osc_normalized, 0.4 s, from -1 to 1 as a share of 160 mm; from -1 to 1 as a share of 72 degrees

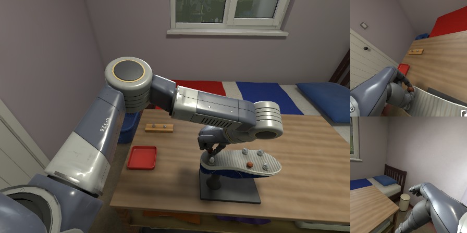R 302 -503 373, 61 8 -79, 60 -70 39, 96, tips 15 -12 123, 21 106 124, 4 106 125, -13 107 122, -28 104 102. L 495 52 193, 1 1 -100, -35 -94 -1, 4, tips 15 -34 124, 17 -60 126, 7 -45 63, -10 -43 56, -22 -42 51. Base. Head 22 39. Camera 112 29 636, 72 29 -63, 37 -93 0

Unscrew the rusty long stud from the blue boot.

[0.000, 0.003, 0.001, 0.000, 0.000, 0.000, -1.00, 0.000, 0.000, 0.000, 0.000, 0.000, 0.000, 0.000, 0.000, 0.000, 0.000, 0.000, 0.000, 0.000, 0.000, 0.000, 0.002, 0.000, 0.002, -0.006, 0.000, -0.074, 0.79, -0.009, 0.079, 0.015, -0.002, -0.077, 0.015, 0.000, 0.000, 0.000, -0.001, 0.011, 0.000, 0.000, 0.000, 0.011, 0.000, 0.000, 0.000, 0.000, 0.000]
